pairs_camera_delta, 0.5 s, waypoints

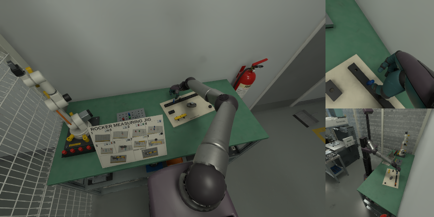R 88 -97 1115, -4 64 77, -69 -57 43, 19, tips 14 23 124, 15 70 125, 6 44 74, -10 40 66, -21 39 60. Base. Head -11 53. Camera 925, 0 -60 -80

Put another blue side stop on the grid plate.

position x=+6 y=+8 z=+15 rotation rx=+0.2 ry=+0.2 rz=+0.0 grip=+1 thumb thumb_x=+0 thumb_y=+0 thumb_z=+0 index index_x=+0 index_y=+0 index_z=+0 middle middle_x=+0 middle_y=+0 middle_z=-1 ring ring_x=+0 ring_y=+0 ring_z=+0 little little_x=-1 little_y=+0 little_z=+0 | base forward=+0 left=+0 turn_left=+0.0
